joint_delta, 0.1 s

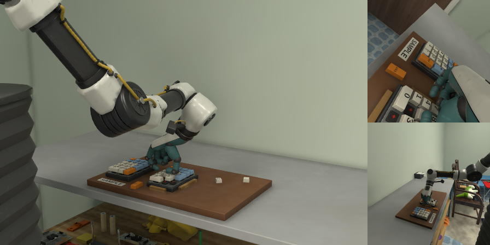R joints 20 26 70 64 -83 -80, 458 -326 43, 3 4 -100, 35 93 5, 13, tips 18 27 105, 17 68 107, 6 43 74, -10 40 66, -21 39 59. Torso joints 447. Base. Camera -771 -684 485, 95 23 -22, 23 -97 -1

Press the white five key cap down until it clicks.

R492504518510495512501t499499503i500500500m500500500r500500499l500500500 B500500500
